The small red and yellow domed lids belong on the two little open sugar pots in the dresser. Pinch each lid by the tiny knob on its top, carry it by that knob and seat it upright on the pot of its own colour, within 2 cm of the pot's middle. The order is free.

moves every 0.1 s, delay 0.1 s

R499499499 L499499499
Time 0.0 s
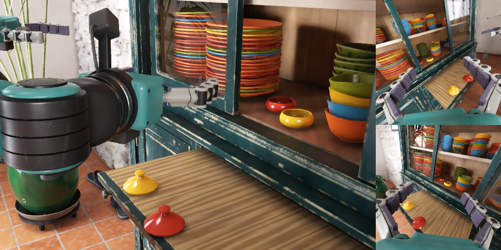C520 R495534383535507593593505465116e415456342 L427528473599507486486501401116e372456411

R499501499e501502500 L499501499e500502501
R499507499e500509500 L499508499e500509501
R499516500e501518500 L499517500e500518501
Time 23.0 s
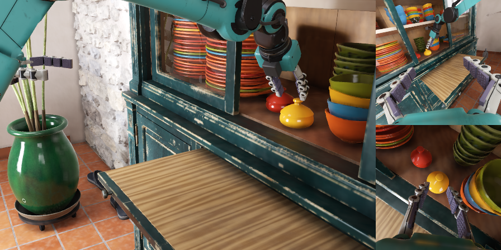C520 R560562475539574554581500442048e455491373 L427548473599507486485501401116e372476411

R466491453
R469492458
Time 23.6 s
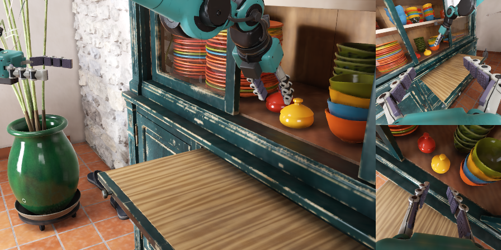C520 R548559458539574555581500442048e442482361 L427548473599507486486501401116e372476411

R498498496
R499498498
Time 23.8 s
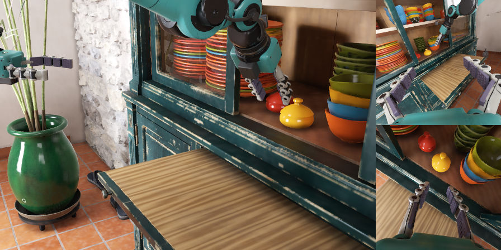C520 R547559457539574554581500442048e442482360 L427548473599507486486501401116e372476411

hold
hold
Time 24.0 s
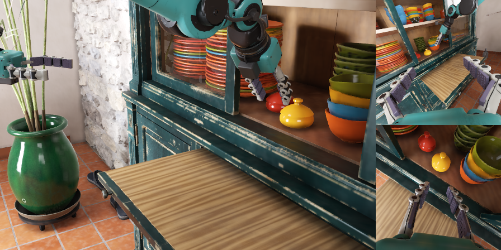C520 R547559457539574554581500442048e442482360 L427548473599507486486501401116e372476411

hold
hold
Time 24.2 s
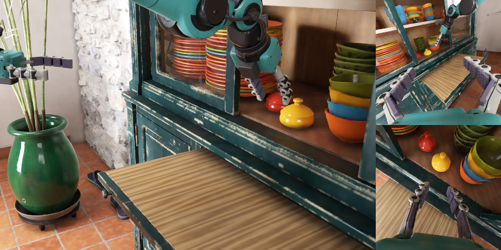C520 R547559457539574554581500442048e442482360 L427548473599507486486501401116e372476411

hold
hold
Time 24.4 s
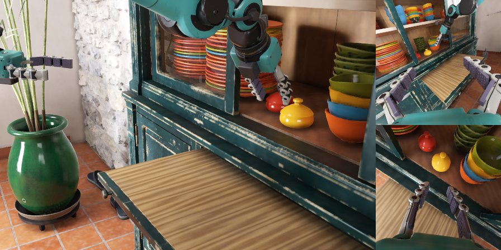C520 R547559457539574554581500442048e442482360 L427548473599507486486501401116e372476411

hold
hold
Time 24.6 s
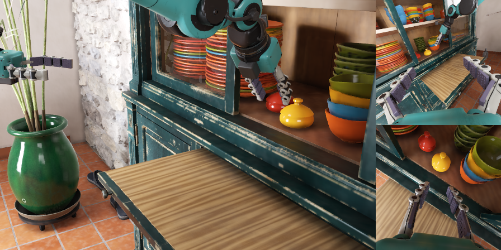C520 R547559457539574554581500442048e442482360 L427548473599507486486501401116e372476411

done
